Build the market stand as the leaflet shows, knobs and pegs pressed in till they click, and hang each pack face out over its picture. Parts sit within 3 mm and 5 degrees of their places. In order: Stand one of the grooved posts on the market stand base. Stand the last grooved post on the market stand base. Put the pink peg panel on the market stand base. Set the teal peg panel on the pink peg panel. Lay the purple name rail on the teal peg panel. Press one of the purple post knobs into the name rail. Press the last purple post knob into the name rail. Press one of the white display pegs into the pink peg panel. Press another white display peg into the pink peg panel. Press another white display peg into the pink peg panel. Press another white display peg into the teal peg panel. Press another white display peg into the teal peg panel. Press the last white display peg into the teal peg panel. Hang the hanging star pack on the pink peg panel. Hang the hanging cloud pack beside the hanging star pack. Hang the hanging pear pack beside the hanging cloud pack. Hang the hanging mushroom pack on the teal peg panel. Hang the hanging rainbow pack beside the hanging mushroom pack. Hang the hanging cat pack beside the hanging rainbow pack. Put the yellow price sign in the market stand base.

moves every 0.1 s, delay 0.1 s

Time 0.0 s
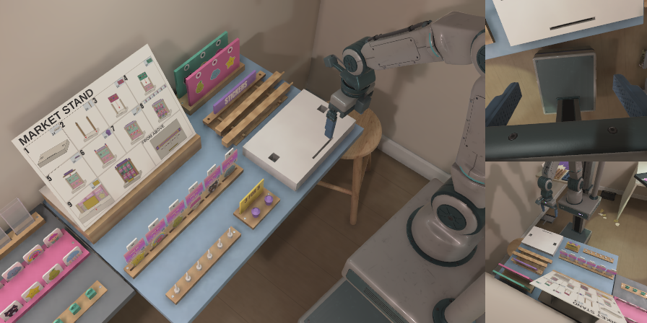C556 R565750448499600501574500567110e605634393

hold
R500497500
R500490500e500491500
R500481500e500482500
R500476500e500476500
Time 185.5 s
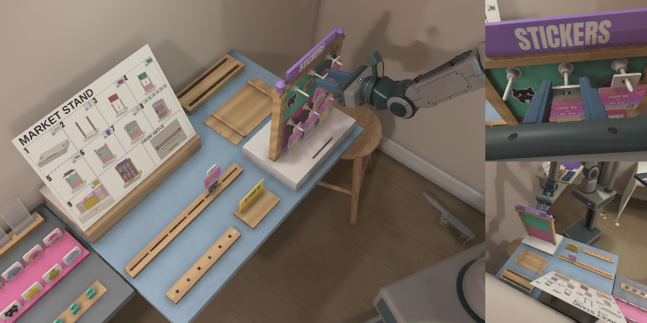C556 R549729470429533562565499576032e625639393

R494501505
R497501503
hold
hold
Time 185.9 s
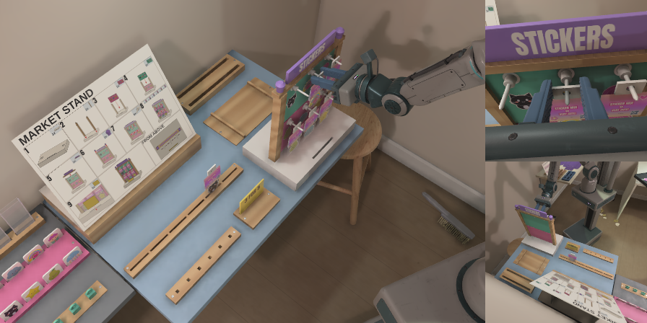C556 R548729472429533562565499576032e625640394

hold
R500500500500500499513
hold
hold
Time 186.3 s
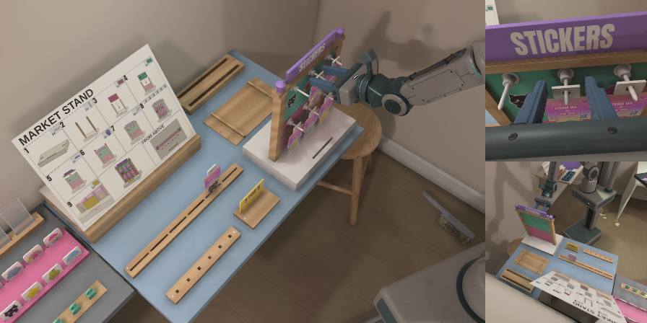C556 R548729472429533562565499576045e624640394

hold
R501500498
R508500492
R516500484
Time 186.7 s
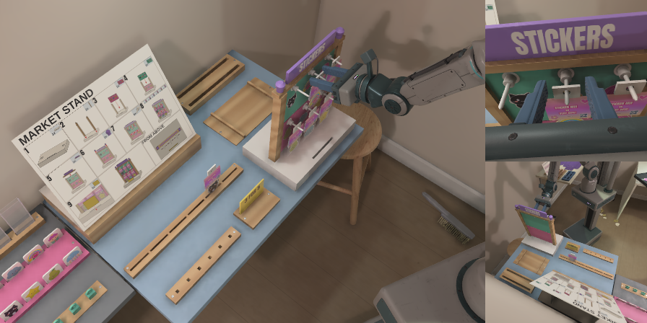C556 R549729471429533562565499576045e625639393

R521504471
R517510460
R496518458
R474524463
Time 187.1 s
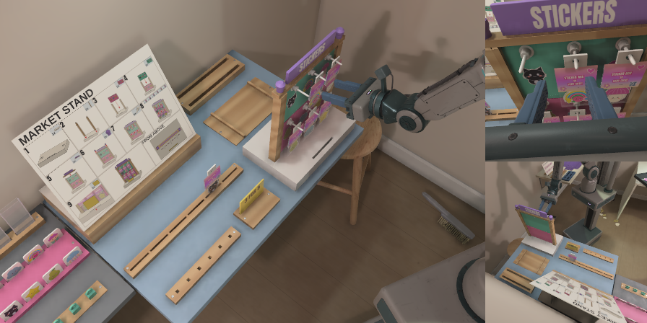C556 R554733457429533562566499575045e625636388

R459528469
R455528473
R454527476
R453527478
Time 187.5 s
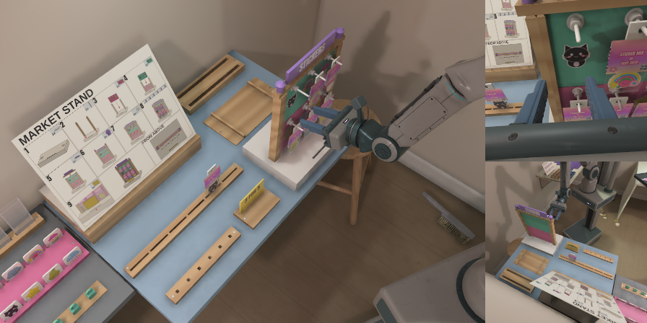C556 R537744445429533562566499575045e611644394

R451526479
R451526479
R451526479
R452526480e462529504
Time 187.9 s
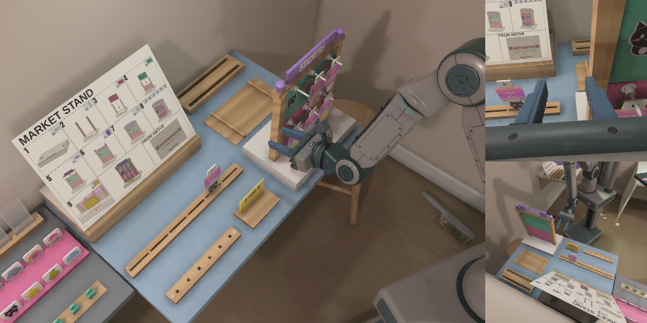C556 R517755437429533562566499575045e594654397

R452526480
R452526480499500500500
R451526480
R452525482
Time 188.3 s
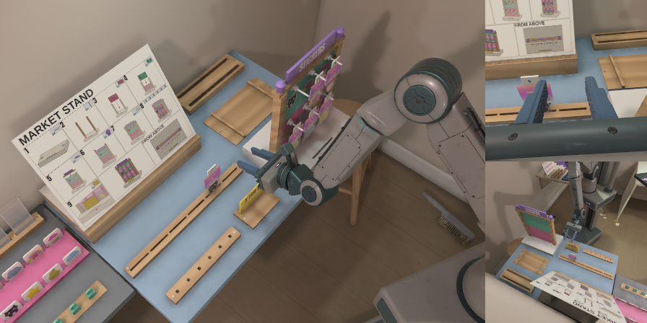C556 R497766429429534562566499575045e578667396

R456522491
R462518501
R470513509
R479508512
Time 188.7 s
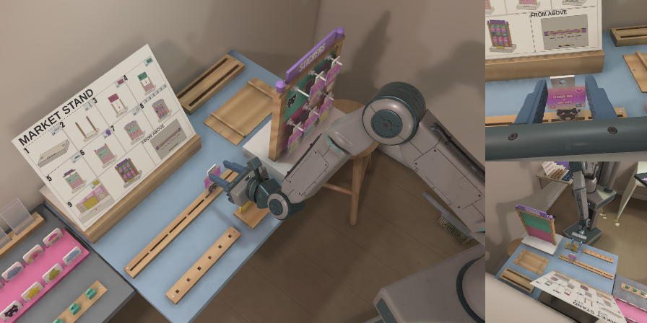C556 R481774428430534562566499575045e568678394

R489503508
hold
R500499500
hold
hold
